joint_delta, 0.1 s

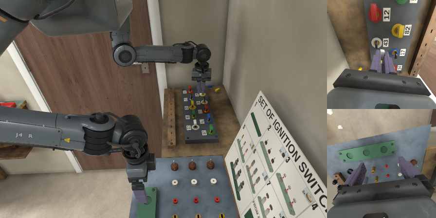R joints -58 16 -7 128 -5 -69 22, 90 -236 108, 0 0 -100, 0 100 0, 94. L joints -13 -2 17 97 -12 -85 74, 332 332 62, -2 0 -100, -98 20 2, 11. Torso joints 681. Base. Camera 211 -603 652, -8 80 -59, 99 2 -10

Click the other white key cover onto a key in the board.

R500500500500500500500500 L510502462482566517572489 B500500500
